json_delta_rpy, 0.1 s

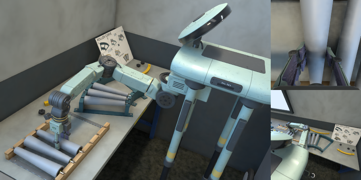R 586 429 819, 0 0 -100, -1 100 0, 43. Base. Camera 33 1082 1668, 28 -80 -53, -90 -41 14

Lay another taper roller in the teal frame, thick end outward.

{"arm": {"position": {"x": 0.1, "y": 0.0, "z": 9.6}, "grip": 0.26}}
